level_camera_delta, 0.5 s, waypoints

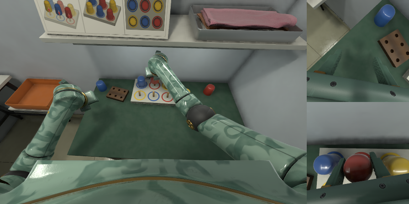R 7 507 508, -7 87 50, 99 -1 16, 52. L -331 486 298, -24 87 44, 87 -1 49, 70. Base. Head 0 58. Camera 605, 0 85 53, 100 0 0

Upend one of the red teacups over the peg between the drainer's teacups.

R501512500500500500495 L500500500 B500500500
